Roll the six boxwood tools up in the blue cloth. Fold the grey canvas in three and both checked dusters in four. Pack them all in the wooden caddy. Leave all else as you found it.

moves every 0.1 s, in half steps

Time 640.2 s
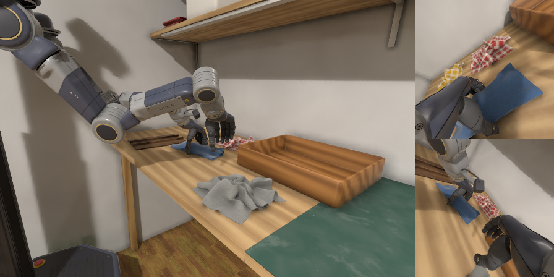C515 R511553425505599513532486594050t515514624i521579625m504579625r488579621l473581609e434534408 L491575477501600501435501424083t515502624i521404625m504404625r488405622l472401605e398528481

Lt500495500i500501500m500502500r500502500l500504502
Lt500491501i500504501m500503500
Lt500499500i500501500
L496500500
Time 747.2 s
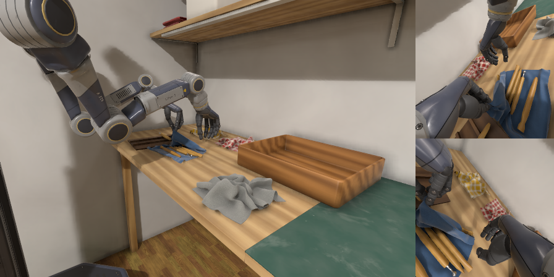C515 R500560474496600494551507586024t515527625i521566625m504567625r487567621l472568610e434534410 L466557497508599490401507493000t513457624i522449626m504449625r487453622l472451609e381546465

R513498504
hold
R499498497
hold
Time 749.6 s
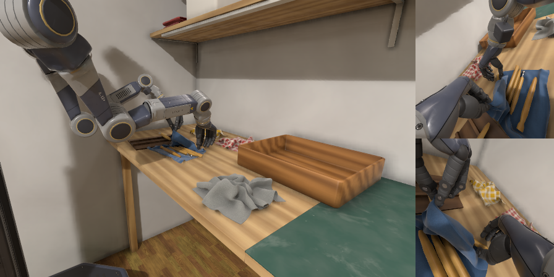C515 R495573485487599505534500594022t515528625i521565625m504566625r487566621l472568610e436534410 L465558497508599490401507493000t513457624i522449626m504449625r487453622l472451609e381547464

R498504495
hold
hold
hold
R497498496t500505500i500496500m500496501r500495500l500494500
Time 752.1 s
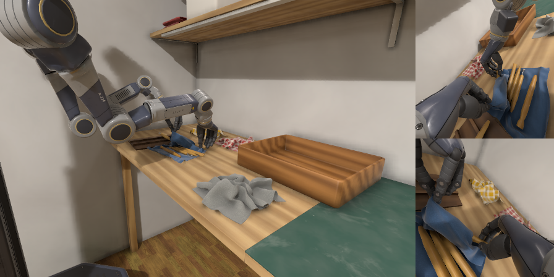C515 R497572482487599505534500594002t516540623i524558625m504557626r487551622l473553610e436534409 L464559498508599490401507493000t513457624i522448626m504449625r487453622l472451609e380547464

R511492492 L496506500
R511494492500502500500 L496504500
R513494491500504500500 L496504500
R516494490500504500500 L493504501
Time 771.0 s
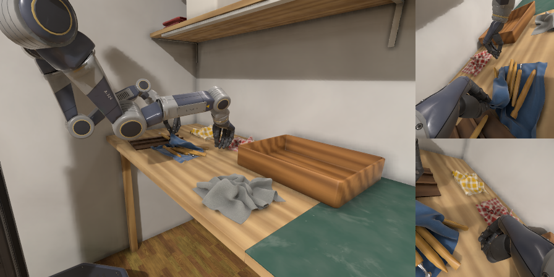C515 R513569473487599506541500591000t515546618i522554627m504548624r487551622l473553610e445532410 L462563499508599490401507493000t513456624i523448626m503448625r487453622l472451609e377548463

R489500513497492496500
R482500529497484492500t495493502i500500499m500504501r500502500l499502500
R474498541496478489500t495488502i500508501m500511502r500508500l500505500
R470500543497476488500t495480502i501511500m500516501r500510500l498512500
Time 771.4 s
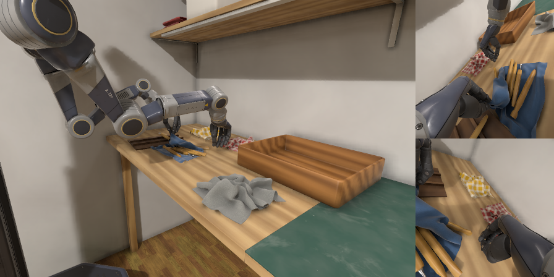C515 R510570478491600503531500595000t513543619i522555626m504551625r487553621l473555610e445530411 L462563499508599490401507493000t513456624i523448626m503448625r487453622l472451609e377548463

R475500537498480490500t496482502i500511500r501508499l500509500
R481502526499486493500t500489502i499506499m500508500r500509500
R487510514500492496500t501496502l501505500
R493518505t502500502
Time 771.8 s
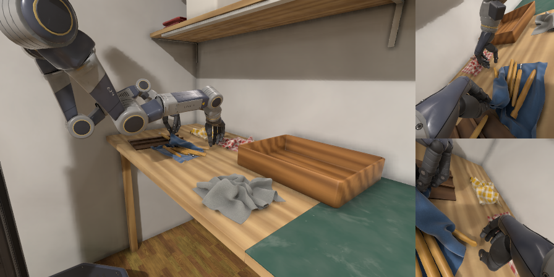C515 R506571485497600501520500598025t510525622i522565626m504565625r488565621l473565610e445529412 L462563499508599490401507493000t513456624i523448626m503448625r487453622l472451609e377548463

R496522500t502502501
R494520499t502502501
R486512502t502501501
R478504505t502501501
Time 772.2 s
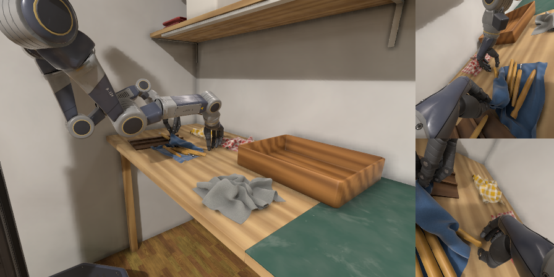C515 R505575485497600501520500598023t512527623i521565626m504565625r487566621l473568610e444530412 L462563499508599490401507493000t513456624i523448626m503448625r487453622l472451609e377548463

R473500505
R471500506m500501500
R473500505
R474500503t501501501i500500499
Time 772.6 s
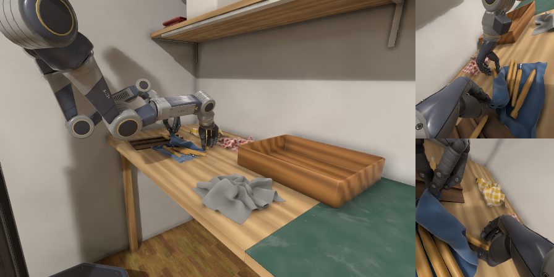C515 R499575487497600501520500598023t514528624i521565626m504565625r487566621l473568610e440532411 L462563499508599490401507493000t513456624i523448626m503448625r487453622l472451609e377548463

R477500502
R479500503
R481500502t501500500
R487500500
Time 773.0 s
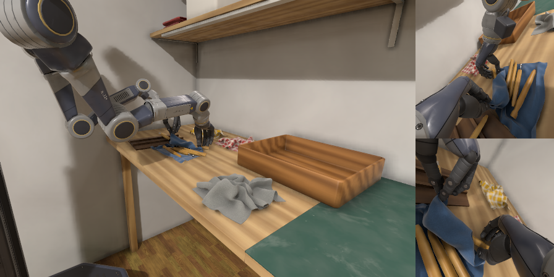C515 R495575488497600501520500598022t514529624i521565625m504566625r487566621l473568610e438534410 L462562499508599490401507493000t513456624i523448626m503448625r487453622l472451609e377548463

R492500498t502499500
hold
hold
hold
hold
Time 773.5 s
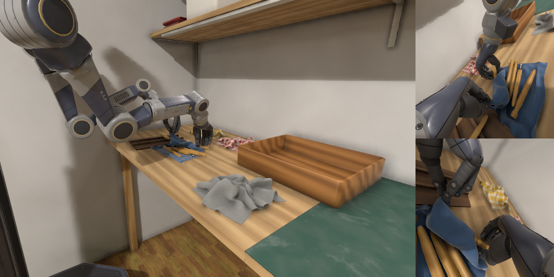C515 R494575488497600501520500598022t515528624i521565625m504565625r487566621l473568610e437534410 L462563499508599490401507493000t513456624i523448626m503448625r487453622l472451609e377548463

hold
hold
hold
hold
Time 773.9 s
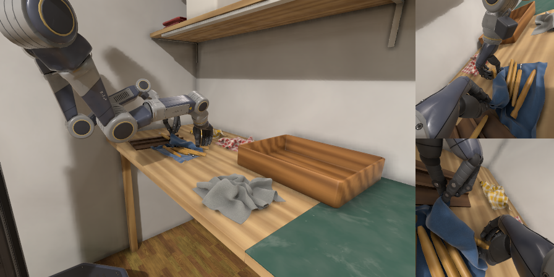C515 R494575488497600501520500598022t515528624i521565625m504565625r487566621l473568610e437534410 L462562499508599490401507493000t513456624i523448626m503448625r487453622l472451609e377548463

Ri500501500m500499500r500499500l500498500
Rt500504500i500497500m500495500r500495500l500494500
hold
Rt500505500m500495500r500495500l500494500
Rt500505500i500497500m500495500r500495500l500494500
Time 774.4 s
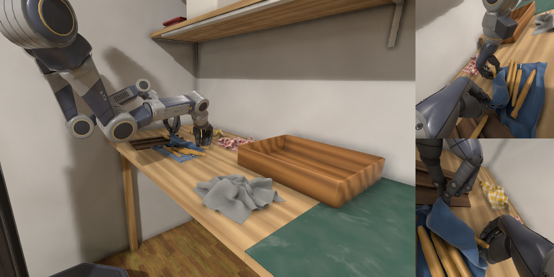C515 R494575488497600501520500598016t515531624i521563625m504561625r487561622l473562610e437534410 L462562499508599490401507493000t513456624i523448626m503448625r487453622l472451609e377548463

Ri500497501m500495500r500495500l500494500
Rt500501500i500497501m500495500r500495500l500494499
Ri500496500m500500499r500495500l500494499
Ri500494499r500495500l500494500
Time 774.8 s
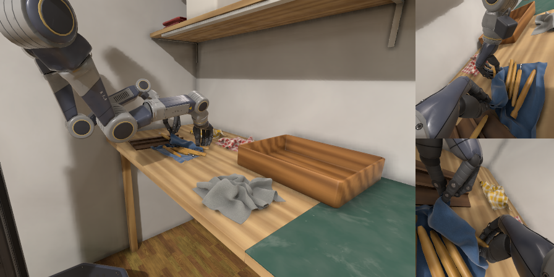C515 R494575488497600501520500598012t516531625i521559626m504557626r487556622l473554609e437534410 L462563499508599490401507493000t513456624i523448626m503448625r487453622l472451609e378548463

Ri500494500m500501500r500494500
Rt499503499i500499499r500499499l500499500
Rt501517495i499493497m500496499r501497499l500503500
Rt502531488i499486493m500492496r501495498
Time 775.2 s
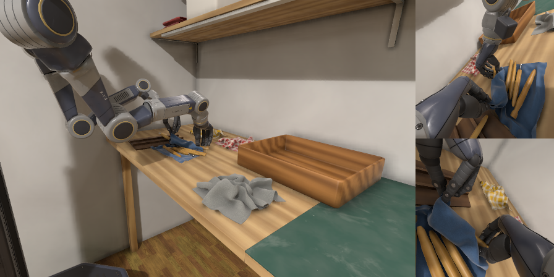C515 R494575488497600501520500598011t516531625i521557625m504557625r487554622l473551609e437534410 L462563499508599490401507493000t513456624i523448626m503448625r487453622l472451609e378548463

Rt504538483i498481492m500490496r501495498l500502500
Rr501494497
hold
Rt503535483l500499500
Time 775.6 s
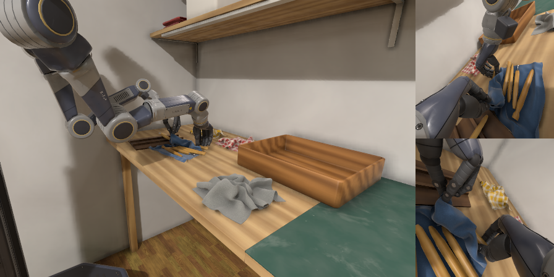C515 R494575488497600501520500598006t517536624i516558625m503555625r488551621l473553609e437534410 L462562499508599490401507493000t513456624i523448626m503448625r487453622l472451609e378548463

R499500497i504479492m501491496r500497499
Ri504478491
hold
R497502496
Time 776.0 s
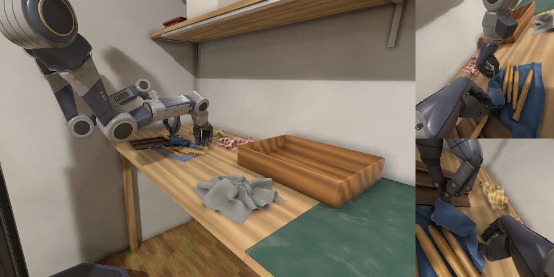C515 R494575488497600501520500598006t519536624i518559626m503555625r487551621l473552609e437534409 L462563499508599490401507493000t513456624i523448626m503448625r487453622l472451609e378548463

hold
hold
hold
hold
R504500495
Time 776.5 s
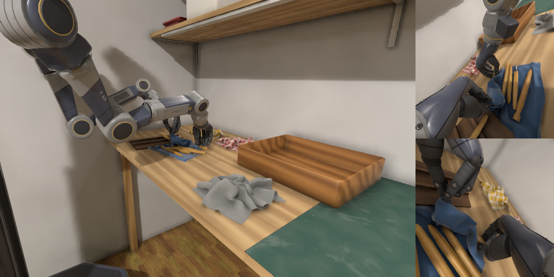C515 R494575488497600501519499598005t519537624i517559626m503555625r487550621l473552609e437534409 L462563499508599490401507493000t513456624i523448626m503448625r487453622l472451609e377548463

R512500495
R516498494
R516496494
R519496494
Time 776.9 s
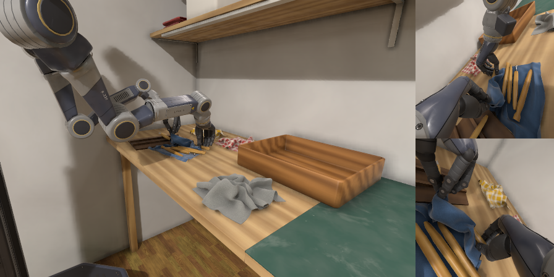C515 R497575487497600501520500598005t519537624i517559626m503555625r487550621l473552609e439533410 L462563499508599490401507493000t513456624i523448626m503448625r487453622l472451609e378548463

R521494494
R518494495
R516494494
R513496495
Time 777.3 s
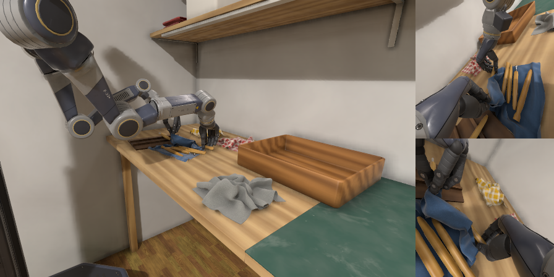C515 R500574486497600501520500598005t519537624i517559626m503555625r487550621l473552609e441532411 L462563499508599490401507493000t513456624i523448626m503448625r487453622l472451609e377548463

R510496498
hold
R502498496
hold
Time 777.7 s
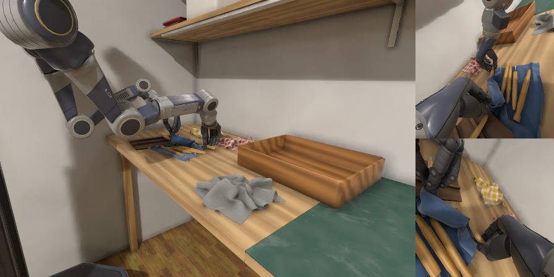C515 R502574486497600501519500598005t519537624i517559626m503555625r487550621l473552609e442531411 L462563499508599490401507493000t513456624i523448626m503448625r487453622l472451609e377548463

hold
hold
R498498499
hold
